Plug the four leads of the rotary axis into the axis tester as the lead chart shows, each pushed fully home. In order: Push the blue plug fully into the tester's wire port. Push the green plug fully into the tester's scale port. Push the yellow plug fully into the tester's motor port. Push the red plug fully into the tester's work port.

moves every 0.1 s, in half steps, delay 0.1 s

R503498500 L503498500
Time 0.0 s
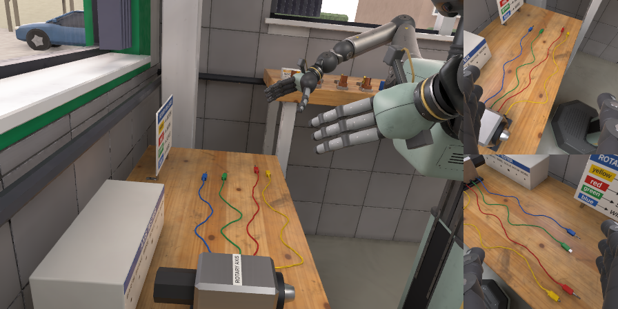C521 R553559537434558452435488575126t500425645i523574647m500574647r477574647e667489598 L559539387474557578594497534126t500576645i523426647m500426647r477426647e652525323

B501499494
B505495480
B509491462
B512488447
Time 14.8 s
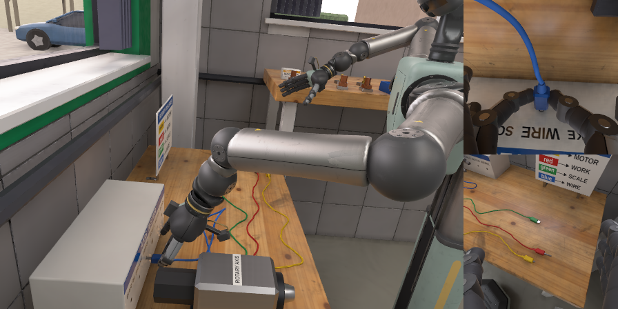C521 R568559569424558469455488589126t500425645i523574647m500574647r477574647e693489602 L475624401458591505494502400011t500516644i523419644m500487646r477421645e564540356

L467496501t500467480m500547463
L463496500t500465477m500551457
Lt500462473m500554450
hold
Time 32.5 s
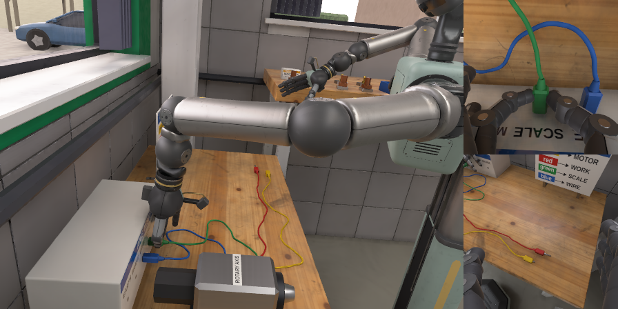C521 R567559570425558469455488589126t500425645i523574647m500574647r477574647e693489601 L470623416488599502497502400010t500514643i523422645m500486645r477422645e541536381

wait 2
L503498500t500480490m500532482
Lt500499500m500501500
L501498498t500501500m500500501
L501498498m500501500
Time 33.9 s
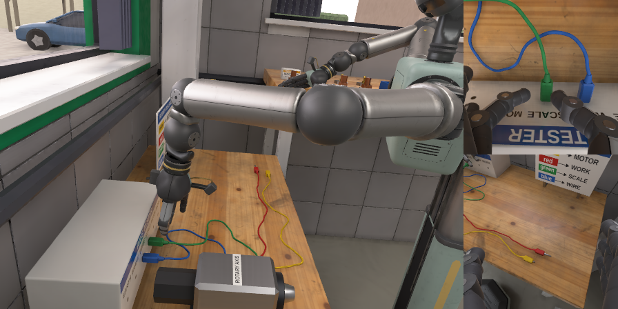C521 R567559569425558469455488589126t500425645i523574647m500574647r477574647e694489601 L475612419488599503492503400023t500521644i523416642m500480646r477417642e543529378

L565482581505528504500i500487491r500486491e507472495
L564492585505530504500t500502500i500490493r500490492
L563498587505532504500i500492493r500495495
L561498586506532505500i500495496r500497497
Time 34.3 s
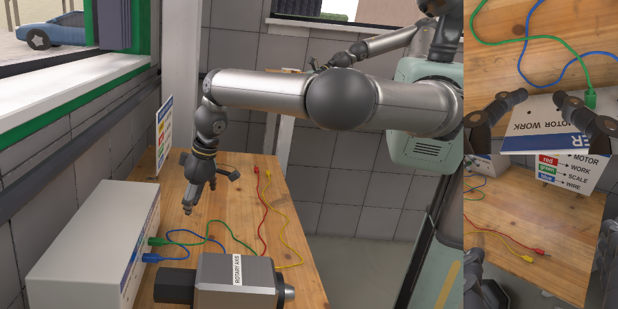C521 R568559570425558469455488589126t500425645i523574647m500574647r477574647e693489601 L490609439486598510468505405027t500523644i523401632m500478646r477400631e545523376

L563496587506532505500
L561496586506532505500t500501501r500498499
L561498586506532505500e483496530
L563500587505532504500e480492533
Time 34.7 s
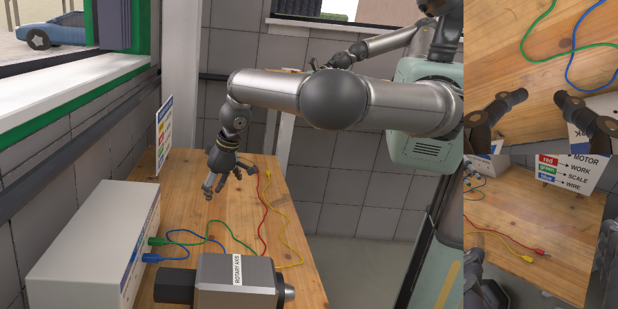C521 R568559570425558469455488589126t500425645i523574647m500574647r477574647e693489601 L503609459485597517446507416029t500524645i523397629m500478646r477397628e542523380

L558500586506530505500
L558502586506532505500
L557502587506532505500
L557504587505532504500
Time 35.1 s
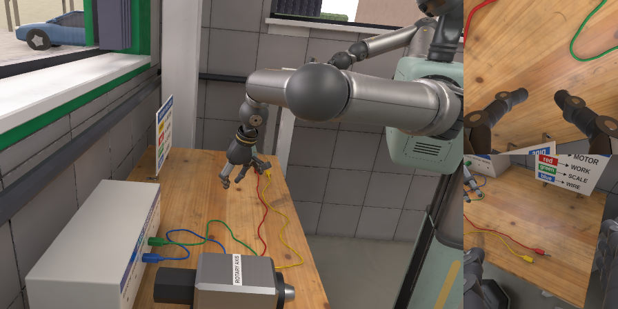C521 R568559570425558469455488589126t500425645i523574647m500574647r477574647e693489601 L514609475486596524429507430029t500525645i523397629m500478646r477397629e539523386

L557506587505532504500
L556506592506532505500
L555510590506532505500
L553510589506532505500
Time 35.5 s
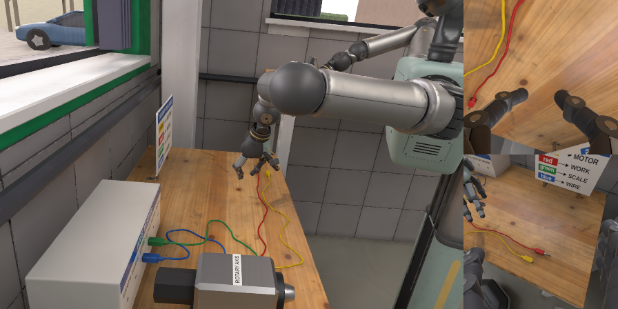C521 R568559570425558469455488589126t500425645i523574647m500574647r477574647e693489601 L527611498490595531413506451029t500525645i523397629m500478646r477397629e532525404

L550512587506530505500
L551514592506532505500
L547516590506532505500e493508583
L547516590506530505500e497510584
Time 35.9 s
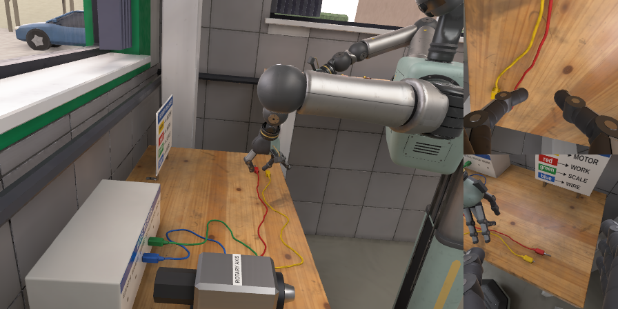C521 R568559570425558469455488589126t500425645i523574647m500574647r477574647e694489601 L538615518494593536404505474029t500525645i523397629m500478646r477397629e530528421

L547516587506530505500e500518581
L547516587506532505500e504518582
L541516579506528505500e508516575
L536514566505524504500e510514563
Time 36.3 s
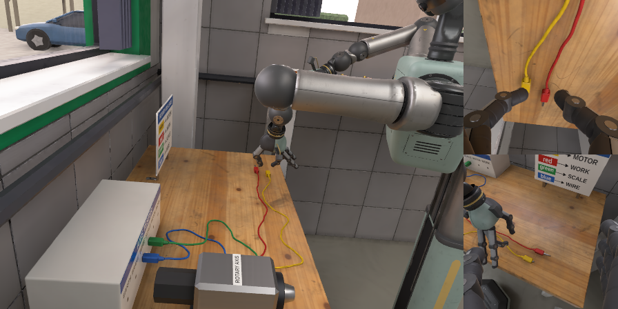C521 R568559570425558469455489589126t500425645i523574647m500574647r477574647e693489601 L548618537500591540400501496029t500525645i523398629m500478646r477397629e530531439

L525506545503516503500
L516504524503510503500
L508500509
hold
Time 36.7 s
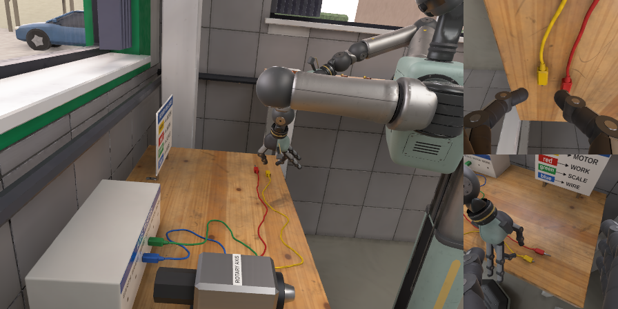C521 R568559570424558469455488589126t500425645i523574647m500574647r477574647e693489601 L552620545502591542400500505029t500525645i523398629m500478646r477397629e532532445

L500498497
hold
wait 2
L501498496
L501498493
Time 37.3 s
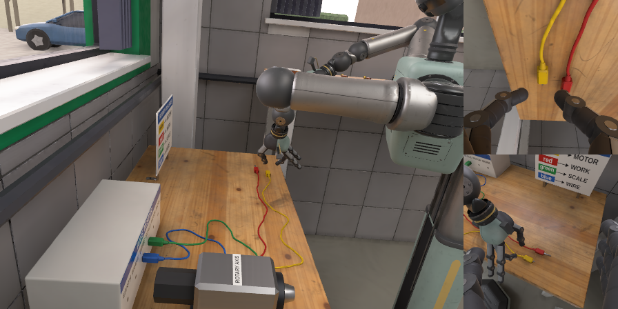C521 R568559570425558469455488589126t500425645i523574647m500574647r477574647e693489601 L552620545502591542400500505029t500525645i523398629m500478646r477397629e532532445

hold
hold
hold
L500506503
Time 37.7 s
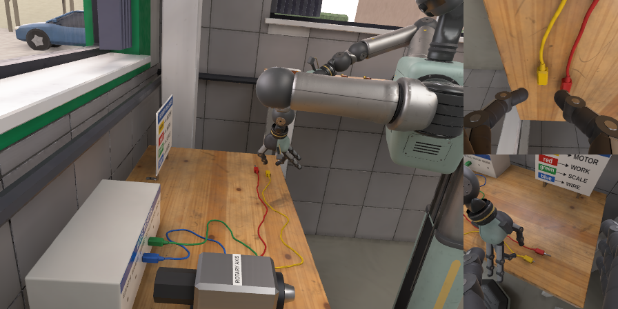C521 R568559570425558469455488589126t500425645i523574647m500574647r477574647e693489601 L552620544502591542400500505029t500525645i523398629m500478646r477397629e532532445

L500518506
L500534513
L500546518
L500550521
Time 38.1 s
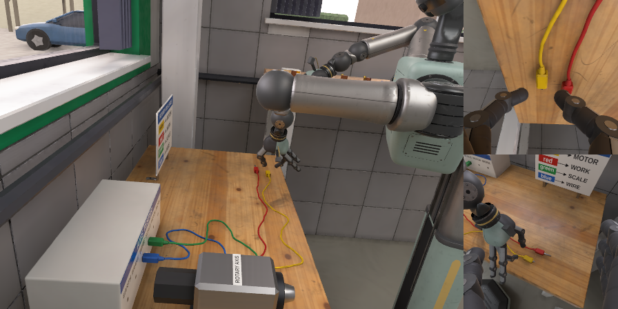C521 R568559570425558469455488589126t500425645i523574647m500574647r477574647e693489601 L551624546502591542400500505029t500525645i523398629m500478646r477397629e532535447

L500546518
L502532513
L503520505
L502506501
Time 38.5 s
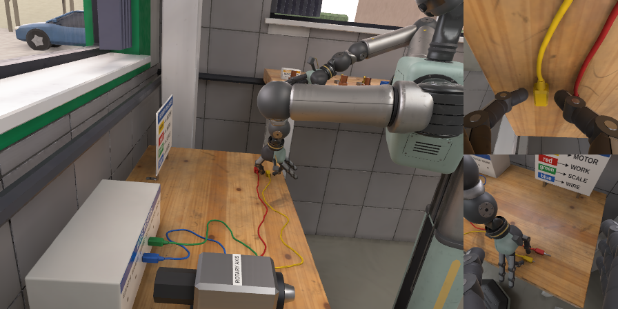C521 R568559570425558469455488589126t500425645i523574647m500574647r477574647e693489601 L551634551502591542400500505029t500525645i523398629m500478646r477397629e534542452

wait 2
Lt500499500
Lt500498500m500501500
Lt500494500m500505500
Lt500491500m500508500
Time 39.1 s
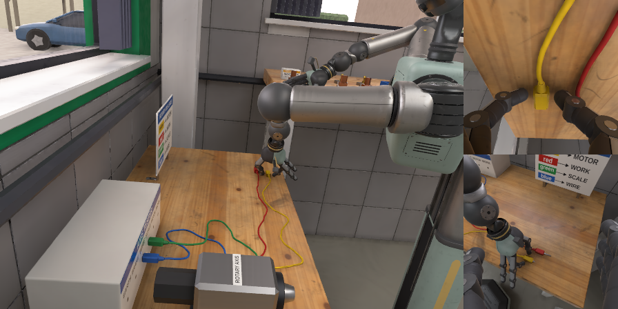C521 R568559570425558469455488589126t500425645i523574647m500574647r477574647e693489601 L551635551502591542400500505028t500524645i523398629m500478646r477397629e534542452

Lt500491500
Lt500488496i500501501m500516494r500502501
Lt500474487i500504503m500536479r500504504
Lt500462475i500506505m500550458r500506505
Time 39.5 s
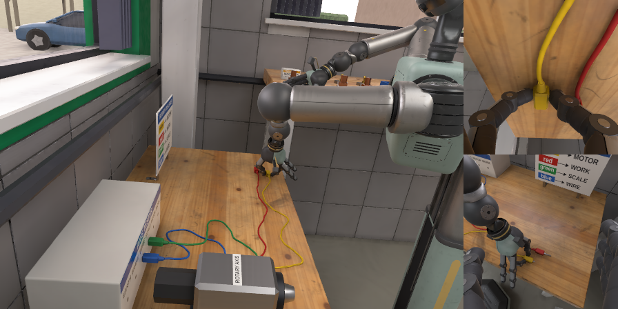C521 R568559570425558469455488589126t500425645i523574647m500574647r477574647e693489601 L551635551502591542400499505013t500517645i523398630m500486646r477399630e534542452

Lt500467479i500506505m500546465r500506505
L501496498t500473485i500506505m500540473r500506505
L501488496t500479489i500506505m500534480r500506505
L501474490t500483492i500507505m500529485r500507505
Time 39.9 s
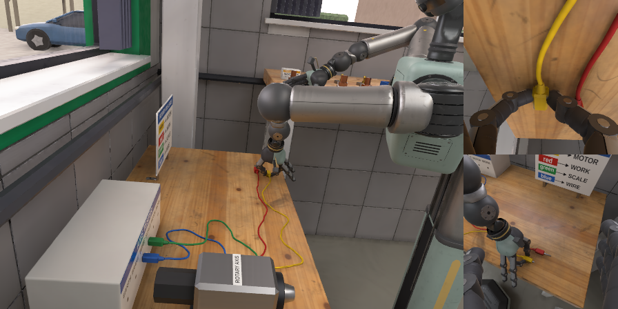C521 R568559570425558469455488589126t500425645i523574647m500574647r477574647e693489601 L552635551502591542400500505011t500515644i523405636m500486645r477405636e534542452

L498450477500498500500i500506504r500506504
L494432464500494500500e487458466
L484430445501488498500i500503502r500504502e483452446
L471436426501480498500
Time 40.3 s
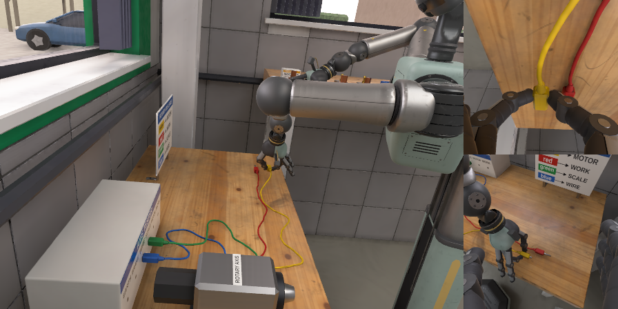C521 R568559570425558469455488589126t500425645i523574647m500574647r477574647e693489601 L550624545500591542400500502011t500516644i523412640m500486646r477412640e531534444

L458456413500472500500t500479490i500502501m500532482r500504502
L448474407500468500500r500505502
L445490404498466499500t500482492m500529485r500505502
L444494405500464500500i500502501r500505502e500492419
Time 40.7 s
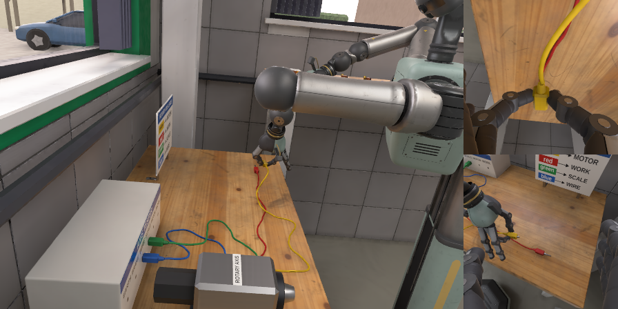C521 R568559570425558469455488589126t500425645i523574647m500574647r477574647e694489601 L540616527492591542402500481011t500516644i523414642m500486646r477418643e529530425

L444496405500464500500i500503501m500529484r500504502e504492420
L445496407500464500500e509498421
L445498407500464500500i500503501e512496427
L444498405500464500500i500504502
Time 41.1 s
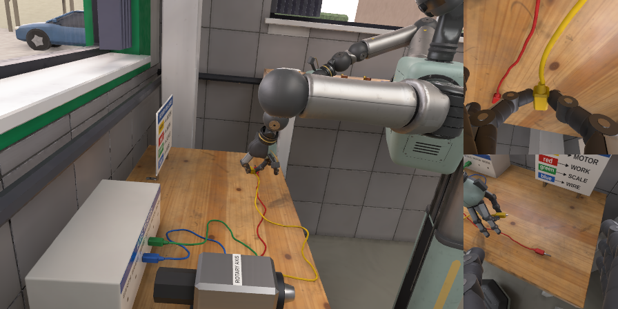C521 R568559570425558469455488589126t500425645i523574647m500574647r477574647e694489601 L528615507481591538411500455012t500516644i523417643m500486646r477422645e531529406

L444496405500464500500i500505502
L444496405498464499500
L442496407499464502500
L444496408499464502500
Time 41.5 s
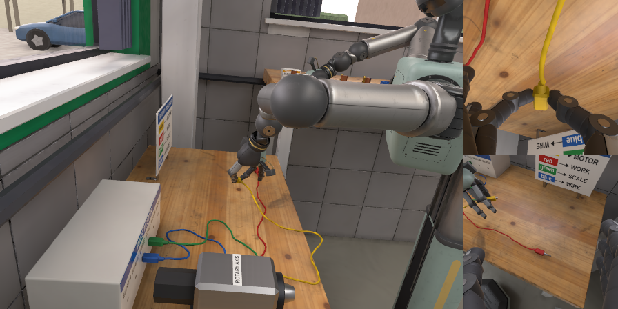C521 R568559570425558469455488589126t500425645i523574647m500574647r477574647e694489601 L516615489473591532424501435012t500516644i523422645m500486646r477422645e535529394

L445496410500464500500e524494450
L444496408500464500500
L444498405500464500500
L444498405500464500500
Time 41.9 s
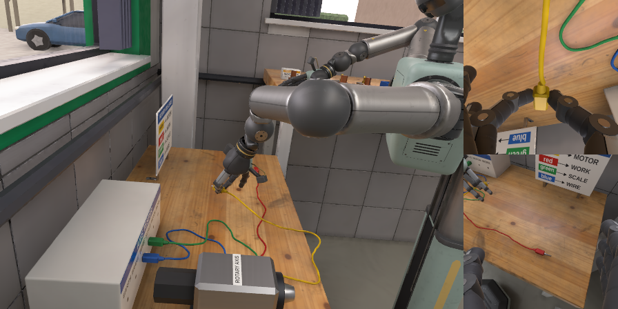C521 R568559570425558469455488589126t500425645i523574647m500574647r477574647e694489601 L502614467464591522447500415012t500516644i523423645m500486646r477422645e543529379

L445500407500464500500
L447504411499464502500e520500473
L450516411499462502500e514500480
L453526413499464502500
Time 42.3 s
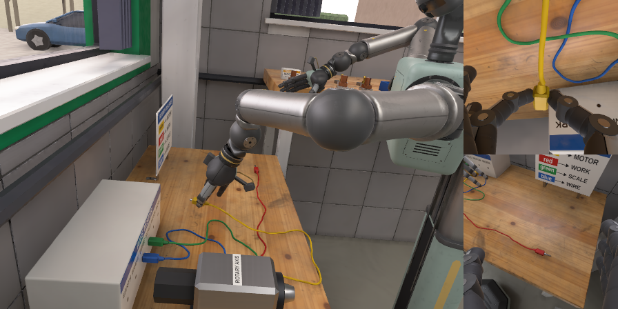C521 R567559570425558469455488589126t500425645i523574647m500574647r477574647e693489601 L490615446460591512472500404012t500516644i523423645m500486646r477422645e547530372

L462534427500470500500
L470538443500476500500
L475526468500486500500
L479510490500494500500
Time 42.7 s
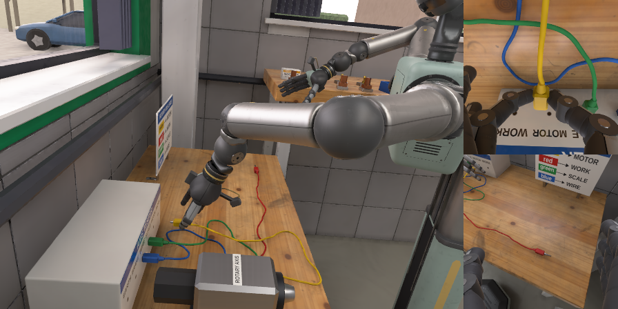C521 R567559569425558469455488589126t500425645i523574647m500574647r477574647e693489602 L481623432458591503493500400012t500516644i523423645m500486646r477422645e548533370

L487500500
L497498500499500502500
hold
hold
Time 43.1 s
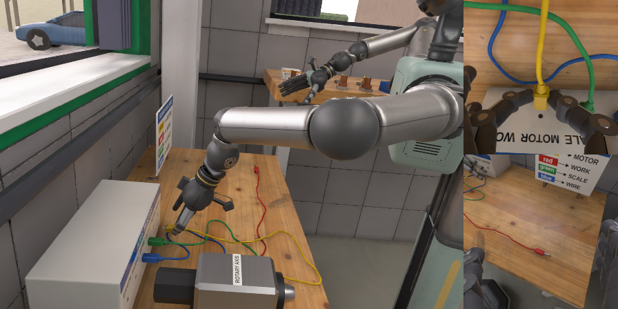C521 R567559570425558469455488589126t500425645i523574647m500574647r477574647e693489601 L479624432458591502494500400012t500516644i523423645m500486646r477422645e548533371

hold
hold
L503498503
hold
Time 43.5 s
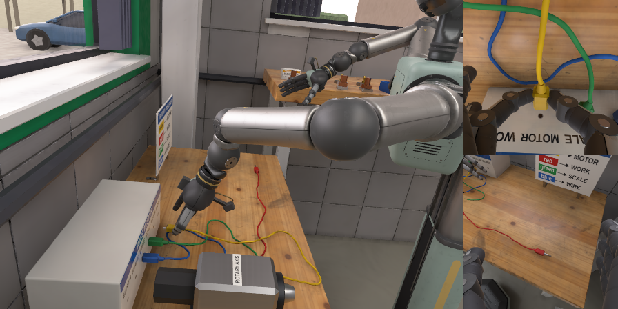C521 R567559570425558469455488589126t500425645i523574647m500574647r477574647e693489601 L479624431458591502494500400012t500516644i523423645m500486646r477422645e548533371

hold
hold
L493498499503500500500
L481498497504498501500
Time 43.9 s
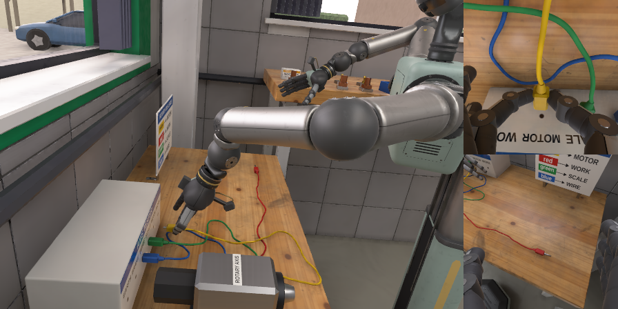C521 R568559570425558469455488589126t500425645i523574647m500574647r477574647e693489601 L478624432458591503494500400012t500516644i523423645m500486646r477422645e548533371

L476498498504498501500
L476498498504500501500
L481498497
L486498498
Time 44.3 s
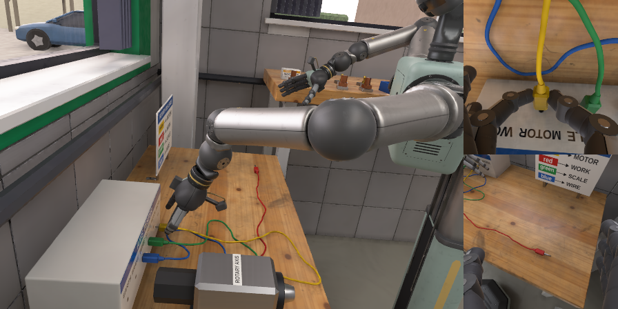C521 R567559570425558469455488589126t500425645i523574647m500574647r477574647e693489601 L473624431458590505495503400012t500516644i523423645m500486646r477422645e547533372

L483498499
L480496499t500480490m500532481
L474496499t500476488m500537476
L472498500t500472484m500542470
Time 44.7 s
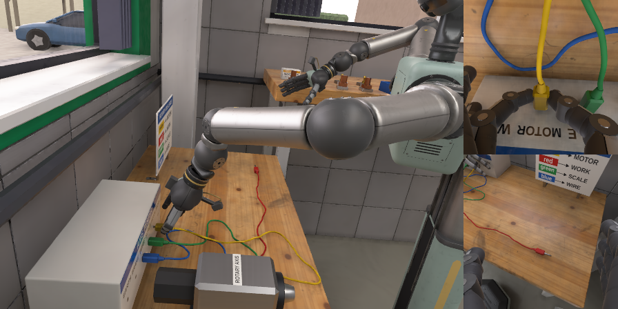C521 R568559570424558469455488589126t500425645i523574647m500574647r477574647e693489602 L471624431458591505495503400011t500515644i523423645m500487645r477422645e546534374

Lt500468481m500545466
Lt500465477m500549460
Lt500462473m500552453
Lt500462474
Lm500552454
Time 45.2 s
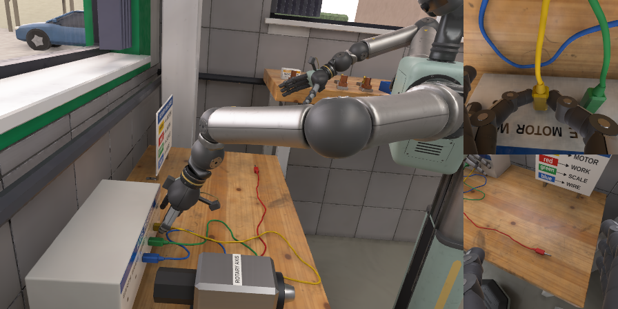C521 R568559570424558469455488589126t500425645i523574647m500574647r477574647e693489602 L470624431459591505495503400010t500514643i523423645m500486645r477422645e545534375

L489498501
L494498500
L502498501
L506498502
L506498502
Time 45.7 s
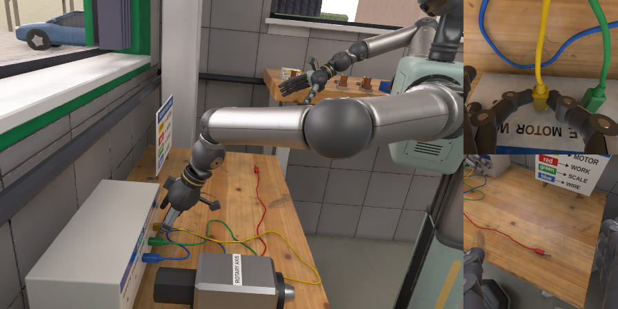C521 R567559570425558469455488589126t500425645i523574647m500574647r477574647e693489602 L470624431458590505495503400010t500514643i523423645m500487645r477422645e546534374

hold
hold
L502498501t500479490m500532482
Lt500499500m500501500
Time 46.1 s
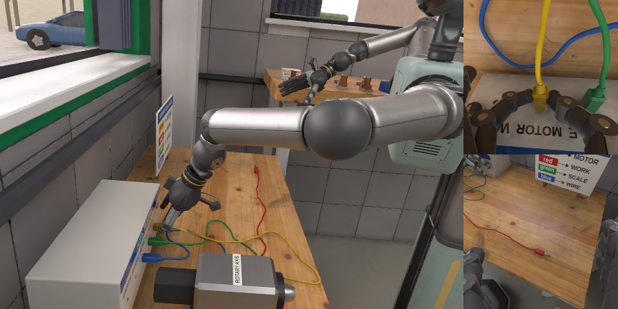C521 R567559570425558469455488589126t500425645i523574647m500574647r477574647e693489601 L470624431457590505495503400010t500514643i523423645m500486645r477422645e546534373

L502496501t500501500m500500501
L500496500m500500499
L500494500t500500499m500501499
L502490501t500500499m500500499
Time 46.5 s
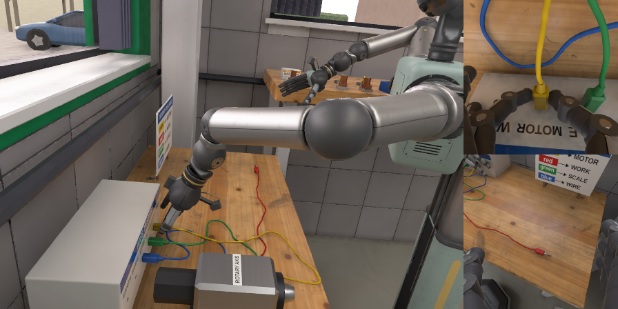C521 R568559570425558469455488589126t500425645i523574647m500574647r477574647e693489601 L470623431458590505495503400015t500517644i523423645m500484646r477422645e546534373

L504484501t500503500m500497500
L510474501t500503500m500496500e501486498
L520456507500502500500t500503499m500497500e504476495
L530444517500506500500t500502500i500491495m500497500r500491495
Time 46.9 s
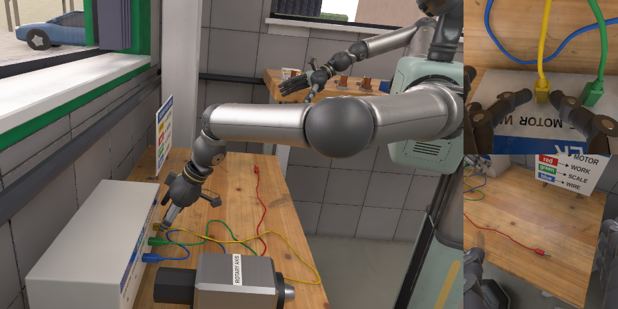C521 R567559570425558469455488589126t500425645i523574647m500574647r477574647e693489601 L471620432457590505495503400020t500519644i523423645m500482646r477422645e546532373

L543448542500514500500t500503501i500483491r500486492
L555464565500524500500m500498501r500486492
L559482579499530502500i500488492m500498501r500487492
L558492583497530500500t500502501i500490492r500489493
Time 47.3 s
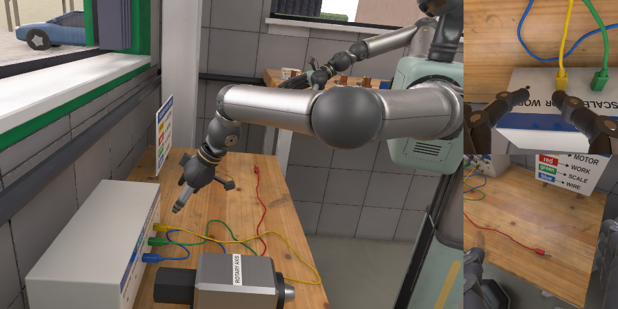C521 R568559569425558469455488589126t500425645i523574647m500574647r477574647e693489601 L481610442458590511481503402026t500522644i523407637m500479646r477409638e547528373

L560496587498532499500i500492493r500491493
L560498587500532500500i500494495e477494533
L560498584500532500500r500497497e479490534
L558498586500532500500r500496496e476494540
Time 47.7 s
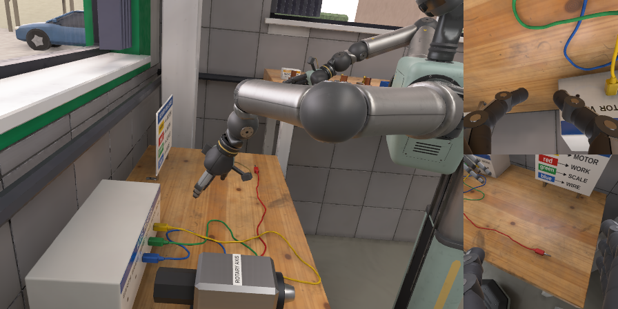C521 R567559570425558469455488589126t500425645i523574647m500574647r477574647e693488602 L494609461461590519459502409028t500524645i523399630m500478647r477401632e542527380

L558500586500532500500e474500546
L556498586500530500500e473494553
L557500587500532500500
L554502588500532500500
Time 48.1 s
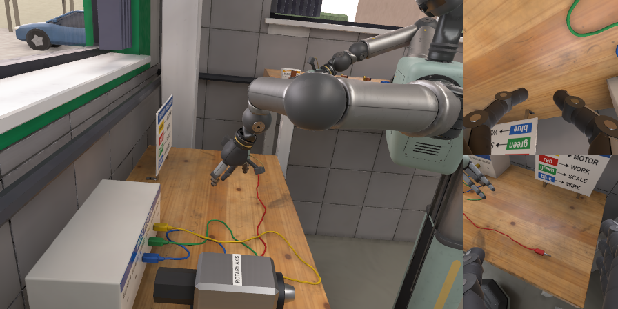C521 R568559570425558469455488589126t500425645i523574647m500574647r477574647e693489601 L506609481467590528439501421028t500524645i523398629m500478647r477400632e536526391

L554504588500532500500
L553506586500532500500
L552508588500532500500e479504574
L549510588500532500500e483500580
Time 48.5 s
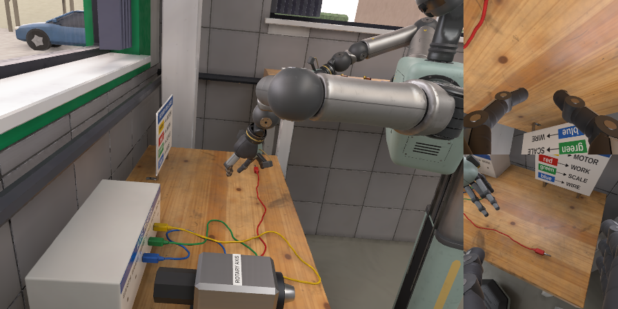C521 R568559570425558469455488589126t500425645i523574647m500574647r477574647e693489601 L518611500475590534421501438028t500524645i523398629m500478647r477400632e532527406

L547512590500532500500
L546514588500532500500
L545516590500532500500
L543518589499532502500
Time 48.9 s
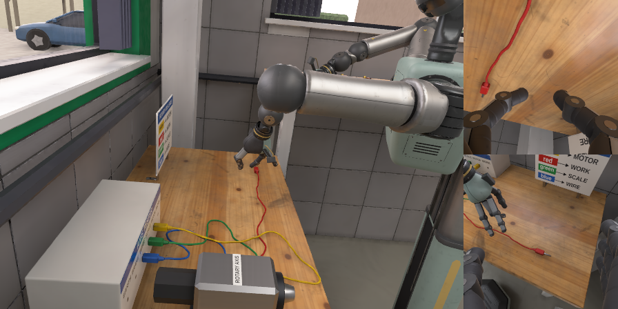C521 R568559570425558469455488589126t500425645i523574647m500574647r477574647e693489601 L528614520483591539409501459028t500524645i523398629m500478647r477400632e529529424

L542518590502532501500
L540516589502530501500e508510580
L538516579500526500500e511508580
L533512567500524500500e513506568
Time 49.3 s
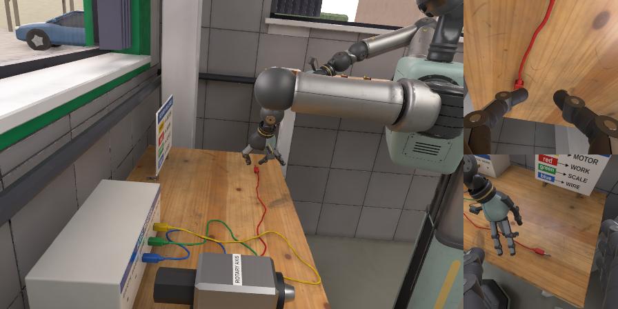C521 R568559570425558469455488589126t500425645i523574647m500574647r477574647e693489601 L537618540492591541402500481028t500524645i523398629m500478647r477400632e531531442

L522508542500516500500
L513504524502510501500
L506500508
L503500500
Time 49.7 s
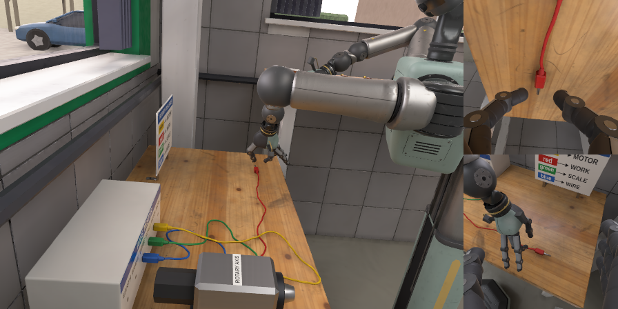C521 R568559570424558469455488589126t500425645i523574647m500574647r477574647e693489601 L541620549497591542400500492028t500524645i523398629m500478647r477400632e533532448

hold
hold
hold
hold
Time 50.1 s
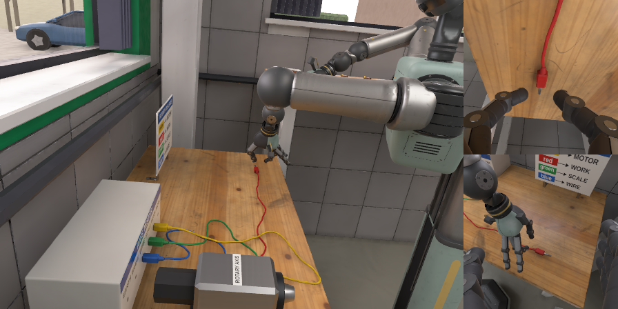C521 R568559570425558469455488589126t500425645i523574647m500574647r477574647e693489601 L541620550497591542400500492028t500524645i523398629m500478647r477400632e533532449

L501496496
L500496494
hold
hold
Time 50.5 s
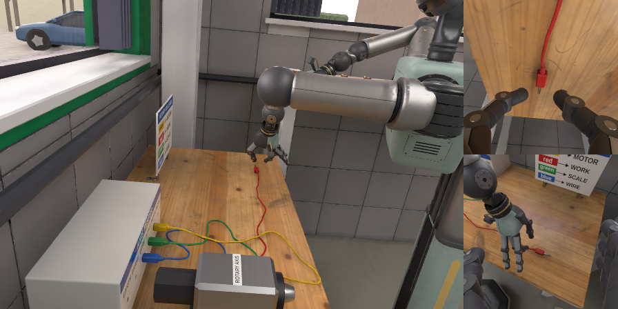C521 R568559570425558469455488589126t500425645i523574647m500574647r477574647e693489601 L541620549497591542400500492028t500524645i523398629m500478647r477400632e532532448

hold
L502506501500502500500
L499516507500506500500
L497534519500510500500
L497546526500514500500
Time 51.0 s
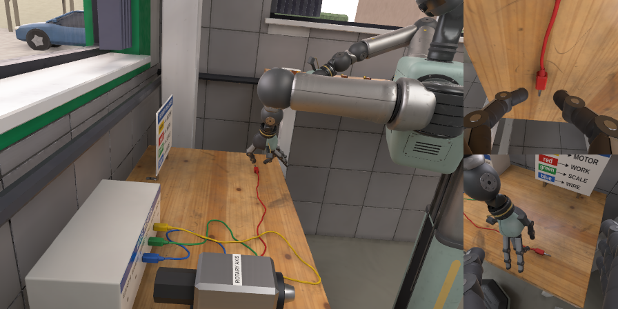C521 R568559570425558469455488589126t500425645i523574647m500574647r477574647e693489601 L541624552499591542400500496028t500524645i523398629m500478647r477400632e533535451

L497550526500512500500
L498544524
L500534516502502501500
L502518507
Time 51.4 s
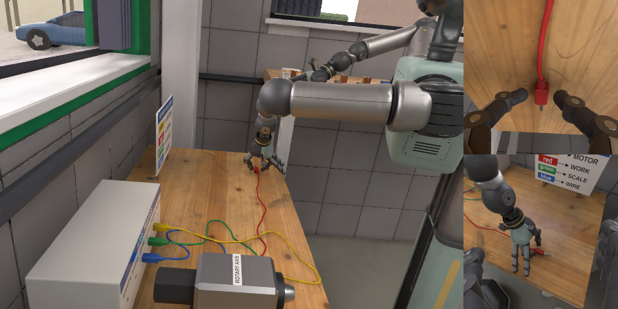C521 R568559570425558469455488589126t500425645i523574647m500574647r477574647e693489601 L540634557501591542400500502028t500524645i523398629m500478647r477400632e536541457

L502506501
L501500498500500500500
hold
Lt500501500m500499500
Lt500499500m500501500r500497497
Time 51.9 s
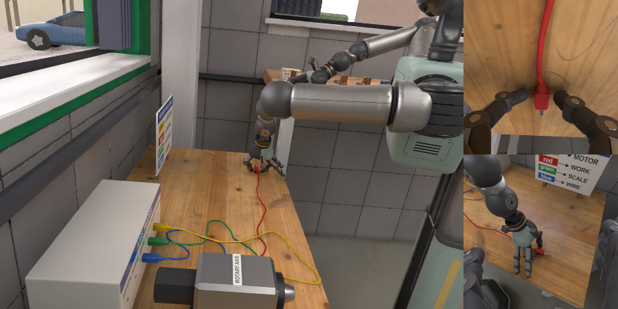C521 R568559570425558469455488589126t500425645i523574647m500574647r477574647e693489601 L540635558501591542400500502028t500524645i523398629m500478646r477400632e536541457

Lt500495500m500505500
Lt500492500m500509500
Lt500494500m500505500
Lt500483494i500503503m500525489r500498498
Lt500468482i500505504m500544469r500501501
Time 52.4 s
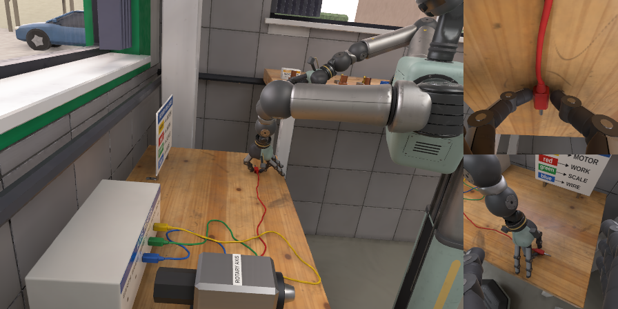C521 R568559570425558469455488589126t500425645i523574647m500574647r477574647e693489601 L540635558501591542400500502016t500519645i523398629m500485646r477401632e536541457

L503498497t500459471i500506505m500552452r500504503
L502490494t500460472i500506505m500551454r500505504
L502476488t500465478i500506505m500547462r500507505
L500454479t500471484i500507505m500543470r500507505
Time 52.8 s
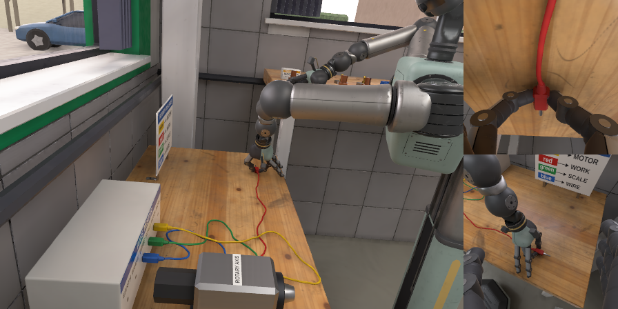C521 R568559570425558469455488589126t500425645i523574647m500574647r477574647e693489601 L540634557501591542400500502010t500515643i523404635m500487645r477406636e535540456

L497436469500496500500t500476488i500507505m500537477r500507504
L487430450500488500500t500481492i500507504m500530484r500507504e482454453
L477432431500482500500t500482492i500507504m500528485r500505503e482456435
L467454418501474498500t500480491i500507504m500531483r500505503e484470426
